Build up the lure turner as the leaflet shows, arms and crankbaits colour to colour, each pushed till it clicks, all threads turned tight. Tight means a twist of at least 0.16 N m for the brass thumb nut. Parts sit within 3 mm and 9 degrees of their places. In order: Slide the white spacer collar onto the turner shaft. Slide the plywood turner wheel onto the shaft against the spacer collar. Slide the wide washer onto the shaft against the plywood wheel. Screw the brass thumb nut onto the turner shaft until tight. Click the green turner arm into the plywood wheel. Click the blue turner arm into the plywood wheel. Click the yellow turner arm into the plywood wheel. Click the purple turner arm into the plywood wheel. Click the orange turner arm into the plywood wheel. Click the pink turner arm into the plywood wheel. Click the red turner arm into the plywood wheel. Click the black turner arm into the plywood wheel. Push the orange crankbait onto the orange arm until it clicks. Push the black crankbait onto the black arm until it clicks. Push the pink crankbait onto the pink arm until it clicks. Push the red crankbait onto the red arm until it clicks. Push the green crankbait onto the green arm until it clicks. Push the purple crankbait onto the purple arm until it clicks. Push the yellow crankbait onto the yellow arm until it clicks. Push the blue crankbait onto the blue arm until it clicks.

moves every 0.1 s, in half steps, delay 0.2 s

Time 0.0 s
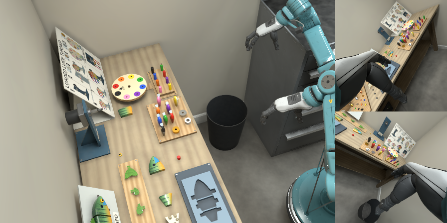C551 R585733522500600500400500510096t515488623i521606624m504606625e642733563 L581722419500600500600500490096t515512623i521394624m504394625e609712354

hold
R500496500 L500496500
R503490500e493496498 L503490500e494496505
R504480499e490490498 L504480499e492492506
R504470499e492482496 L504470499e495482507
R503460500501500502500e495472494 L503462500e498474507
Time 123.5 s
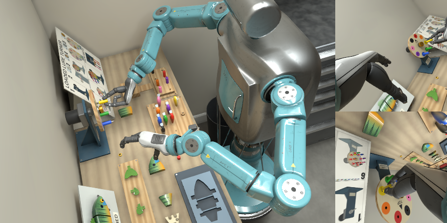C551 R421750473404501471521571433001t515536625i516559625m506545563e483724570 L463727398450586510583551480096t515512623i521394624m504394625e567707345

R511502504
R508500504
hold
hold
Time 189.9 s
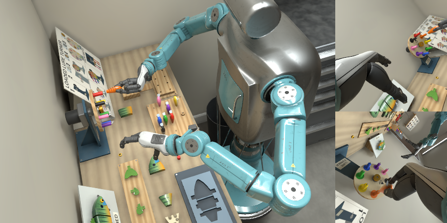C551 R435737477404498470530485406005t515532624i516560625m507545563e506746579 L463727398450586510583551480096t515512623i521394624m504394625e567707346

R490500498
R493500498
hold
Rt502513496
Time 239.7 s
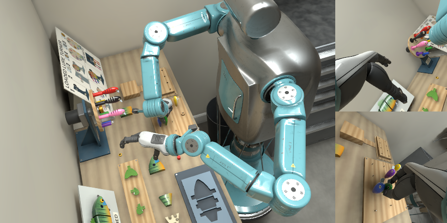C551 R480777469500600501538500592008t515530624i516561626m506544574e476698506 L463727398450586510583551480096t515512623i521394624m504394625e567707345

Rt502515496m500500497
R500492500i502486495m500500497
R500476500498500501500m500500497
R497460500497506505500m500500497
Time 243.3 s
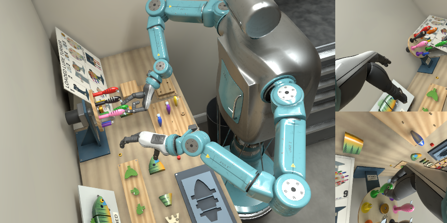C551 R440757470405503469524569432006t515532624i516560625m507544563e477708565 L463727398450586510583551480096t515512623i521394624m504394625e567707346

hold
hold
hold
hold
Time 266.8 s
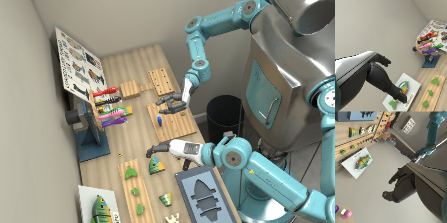C551 R480721440405507469529486405017t515525624i515569626m506543574e521726549 L488707377450586510584551481096t515512623i521394624m504394625e591698329

R498480501e532498495 L500482500e500492510
Re523506497 L500494500e501502507
R500502500
hold
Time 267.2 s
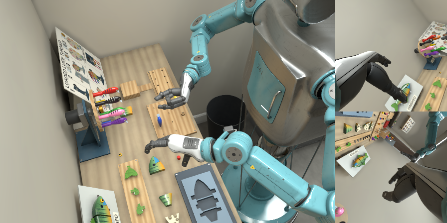C551 R480717440405507470529486405017t515525624i515569626m506543574e527725548 L488702377450586510584551481096t515512623i521394624m504394625e591696331

hold
hold
R495502507498502491500
R489508514495504481500 L500500500
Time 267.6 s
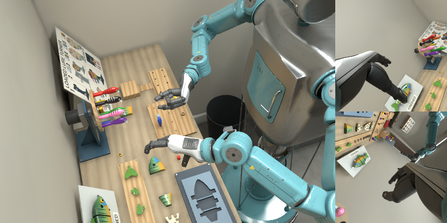C551 R480717440405507470529486405017t515525624i515569626m506543574e527725548 L487703377450586510584551481096t515512623i521394624m504394625e591697331

R482514522492504471500
R479518528489506465500
R474522534487508459500
R471524537487510452500
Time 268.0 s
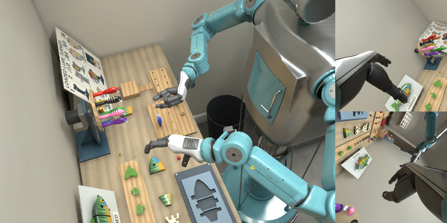C551 R477720444407523472523476406017t515525624i515569626m506543574e527723551 L487703377450586510584551481096t515512623i521394624m504394625e591697331

R467526539487512449500
R466526540487514449500
R467528542490518449500
R473528543490520449500
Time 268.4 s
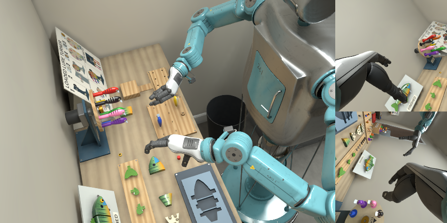C551 R471727452418552475503462408017t515525624i515569626m506543574e526718556 L487703377450586510584551481096t515512623i521394624m504394625e591697331

R485534548493522449500
R500540554495524453500
R516546561498526453500
R529552567499528452500
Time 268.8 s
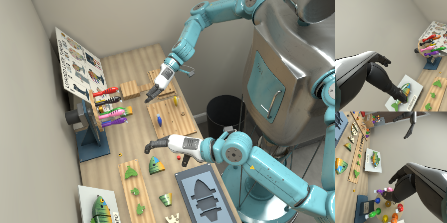C551 R468735463438577483475460412017t515525624i515569626m506543574e526714561 L487703377450586510584551481096t515512623i521394624m504394625e591697331

R539554571501528453500
R548558575502528455500
R549558573503528456500e527468543
R548556569506526459500
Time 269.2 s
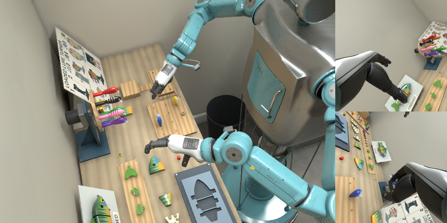C551 R477747478465593493446474420017t515525624i515569626m506543574e532710569 L487703377450586510584551481096t515512623i521394624m504394625e591697331

R543552563504524463500
R540548555502520468500
R532544546503516475500
R523542535502512480500
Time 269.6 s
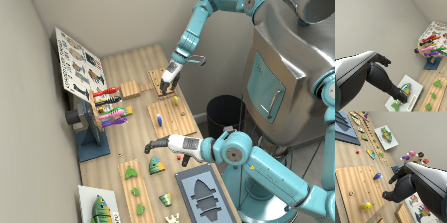C551 R487758491491600498428492431017t515525624i515569626m506543574e537704576 L487703377450586510584551481096t515512623i521394624m504394625e591697331

R512538518501506489500
R504532505
R500520500502500499500
R500510500
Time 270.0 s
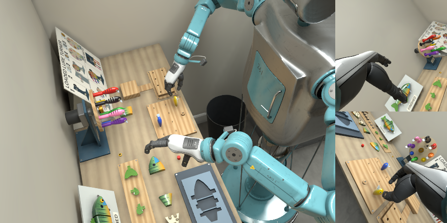C551 R491766496500600500424500435017t515525624i515569626m506543574e539703577 L487703377450586510584551481096t515512623i521394624m504394625e591697331

R500504500
hold
hold
hold
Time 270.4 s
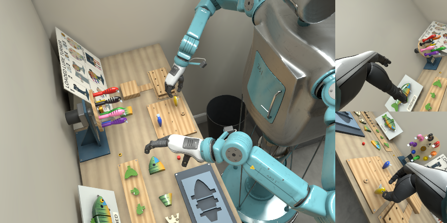C551 R491768496500600500424500435017t515525624i515569626m506543574e539704577 L487703377450586510584551481096t515512623i521394624m504394625e591697331

R499514498
R499528498500502500500
R500536500
R500534500
R500530500
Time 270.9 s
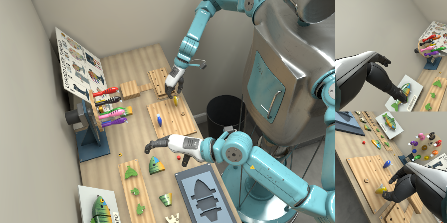C551 R491772496500600500424500435017t515525624i515569626m506543574e540707576 L487703377450586510584551481096t515512623i521394624m504394625e591697331

R500522500
R500512500
hold
hold
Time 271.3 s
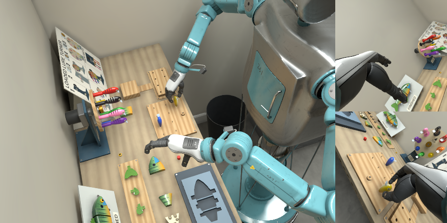C551 R491777496500600500424500436017t515525624i515569626m506543574e540709575 L487703377450586510584551481096t515512623i521394624m504394625e591697331

hold
Rt500504501i500494500
hold
Rt500504500i500494500
Rt500506500i501494500
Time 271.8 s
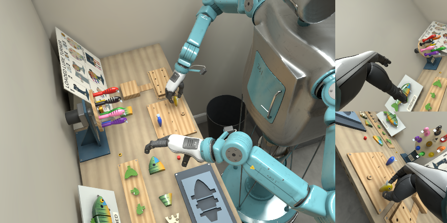C551 R491777496500600500424500436012t515527625i515565626m506543574e540709575 L487703377450586510584551481096t515512623i521394624m504394625e591697331

Ri501494500
Rt500505500i501494500
Rt500503499i500496499
Rt501509497i501491496m500500498
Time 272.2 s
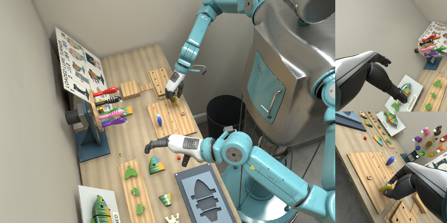C551 R491777496500600500424500436006t515531625i516560626m506543574e540709575 L487703377450586510584551481096t515512623i521394624m504394625e591697331

Rt501514495i502486494m500500497
Rt501515495i502486495m500500497
R500492500t501515495m500500497
R500478500m500500497
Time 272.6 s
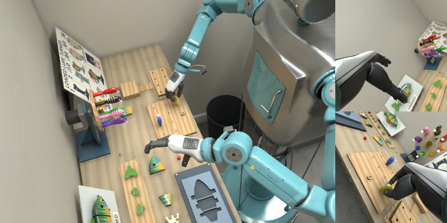C551 R491777496500600500424500436004t515532624i516559625m506544571e540709575 L487703377450586510584551481096t515512623i521394624m504394625e591697331

R498464501498498507500i503486495m500500497
R500456500495496517500i503485495m500500497
R503450500493494529500
R503446500492492538500m500500497
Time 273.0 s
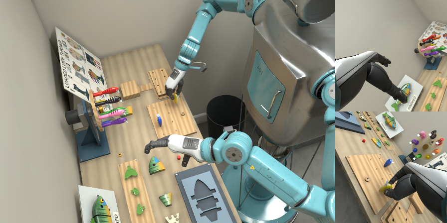C551 R490771496495600499425495435004t515532624i517559626m506544568e541706577 L487703377450586510584551481096t515512623i521394624m504394625e591697331

R503444500490492544500
R500442500489490550500t502514496m500500497
R499442498490488552500
R492446496493486552500
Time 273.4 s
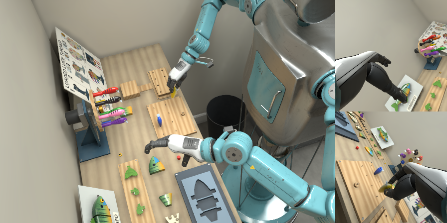C551 R490759496465593491434468432004t514532624i517559626m506544565e547700582 L487703377450586510584551481096t515512623i521394624m504394625e591697331

R484456493493486552500t503514496m500501499
R475466492496486552500e527528499
R467478488502486553500e527548489
R456486484506484555500e529568479
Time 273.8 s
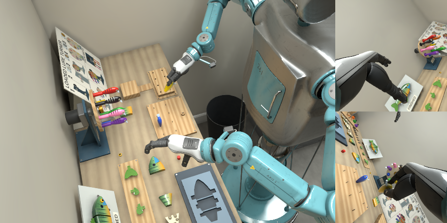C551 R486748494435574482457445428005t515532624i517559626m506545563e553701584 L487702377450586510584551481096t515512623i521394624m504394625e591697331

R449496482509484552500e529584466
R442504483513484551500e513576462
R440506479517484550500e474544465
R438504478523486548500e445516470
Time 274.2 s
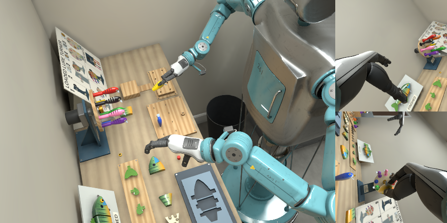C551 R475746490415547477488439422005t515532624i517559626m506545563e557716578 L487703377450586510584551481096t515512623i521394624m504394625e591697331

R437502476527486545500e438506471
R436502478531488542500
R437502479534490539500
R441502481535492534500t504515496
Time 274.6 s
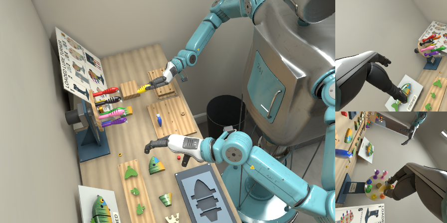C551 R461746486406522474514455412005t515532624i517559626m506545563e546718571 L487702377450586510584551481096t515512623i521394624m504394625e591697331

R444502481534492529500
R445504483530494524500
R446506482525496521500
R449510482519498518500
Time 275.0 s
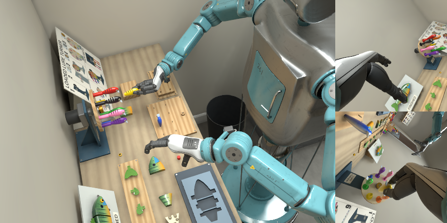C551 R449746482404507472526482405005t517532625i517559626m506545563e535717565 L487702377450586510584551481096t515512623i521394624m504394625e591697331

R455512485516498513500
R463512489511500507500
R475508492505500503500
R487506497
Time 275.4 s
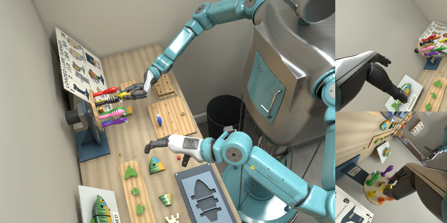C551 R439748478404500471529496404005t517532625i517559626m506545563e527717558 L487703377450586510584551481096t515512623i521394624m504394625e591697331

R494502499
hold
hold
hold
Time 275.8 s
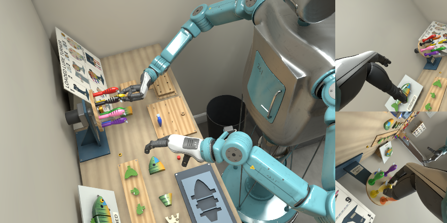C551 R437749478404500471529497404005t517532625i517559626m506545563e526717557 L487703377450586510584551481096t515512623i521394624m504394625e591697331

R500500500498500501500
R499500498494500502500
R497500497491500502500
R496500498490500503500
R494500499491500502500
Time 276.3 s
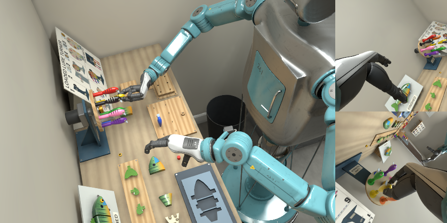C551 R437749478404498471529494404005t517532625i517559626m506545563e526718556 L487703377450586510584551481096t515512623i521394624m504394625e591697331

R493500498
R492498496
R490500498
R490500498
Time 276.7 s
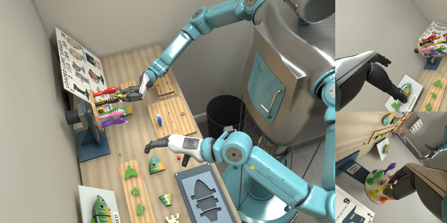C551 R436749477404496471529490405005t517532625i517559626m506545563e525719554 L487703377450586510584551481096t515512623i521394624m504394625e591697331

R492500496t501514495
R493500498
hold
hold
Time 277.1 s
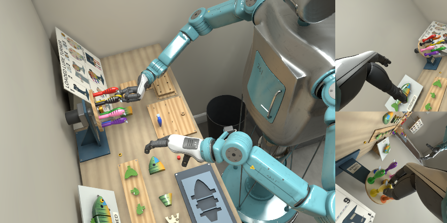C551 R434749477404496471529490405005t517532624i517559626m506545563e524719553 L487703377450586510584551481096t515512623i521394624m504394625e591697331

hold
R496500498t502523492i503477490
R492500496t504533485i506468483
R489500496t504534484i506468482
R489500499t504534484i507467482
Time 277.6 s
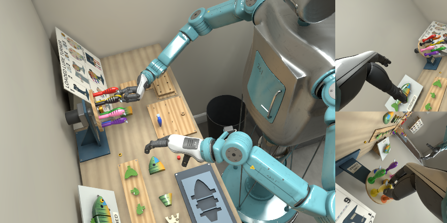C551 R433749476404496471529490405004t516532624i516558626m506545563e523718552 L487702377450586510584551481096t515512623i521394624m504394625e591697331

R486500499
R480500498
R476500496
R476498496
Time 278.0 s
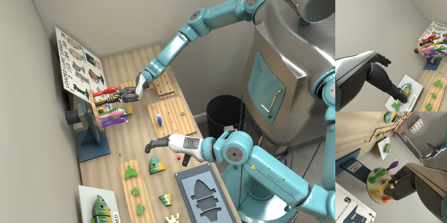C551 R432749476404496471529490405003t517533624i516558625m506545563e522718551 L488702377449586510583552481096t515512623i521394624m504394625e591697331

R476498496
hold
hold
R492498496t502526490i505474488
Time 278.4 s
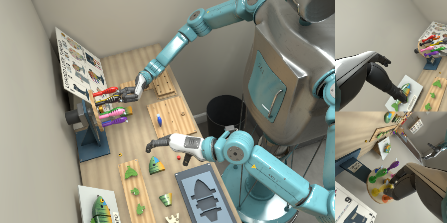C551 R432749476404496471530490405003t517533624i516558625m506545563e522718550 L488702377449586510583552481096t515512623i521394624m504394625e591697331

R504498499t500509497i501491497
R507500499t500499500i500501500
R508500501t500499500
R510500502t500499500i500502500
